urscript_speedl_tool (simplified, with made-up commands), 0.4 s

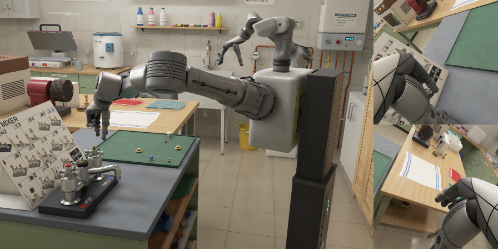R 231 227 1919, 0 100 0, -86 0 52, 104, tips 9 -10 133, 25 112 135, 7 113 135, -11 113 131. L -313 423 1287, 0 100 -1, 62 -1 -78, 21, tips 14 -25 134, 16 -77 136, 7 -47 80, -11 -43 71. Base. Camera 1464, 0 28 96, 100 -2 0

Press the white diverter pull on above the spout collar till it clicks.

right: speedl(in_tool([-0.001, 0.000, 0.000, 0.00, 0.00, 0.00]), a=5)
right: rq_move(0)
right: set_thumb([0.000, 0.000, 0.000])
right: set_index([0.000, 0.000, 0.000])
right: set_middle([0.000, 0.000, 0.000])
right: set_ring([0.000, 0.000, 0.000])
left: speedl(in_tool([0.189, -0.132, 0.038, 0.00, 0.00, 0.66]), a=5)
left: rq_move(204)
left: set_thumb([0.000, 0.000, 0.000])
left: set_index([0.000, 0.000, 0.000])
left: set_middle([0.000, 0.000, 0.000])
left: set_ring([0.000, 0.000, 0.000])
set_base([0.000, 0.000, 0.000])
